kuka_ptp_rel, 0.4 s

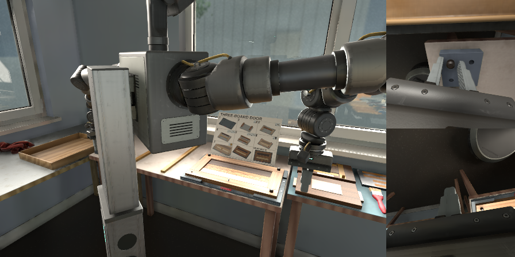R joints 110 53 -126 133 -67 -4 -51, 381 -344 212, 0 0 -100, -59 81 0, 0. L joints 93 129 -141 73 -42 11 -30, -112 738 36, 0 0 -100, 94 35 0, 30. Torso joints 814. Base. Camera -206 -734 593, 44 85 -30, 89 -46 0

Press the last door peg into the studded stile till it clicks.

R: PTP_REL {A1 -0.01, A2 0.04, A3 -0.01, A4 -0.03, A5 0.01, A6 0.00, A7 -0.07}
R: GRIP(0.1)
L: PTP_REL {A1 -0.03, A2 0.01, A3 0.02, A4 0.07, A5 0.03, A6 -0.06, A7 0.03}
L: GRIP(0.0)
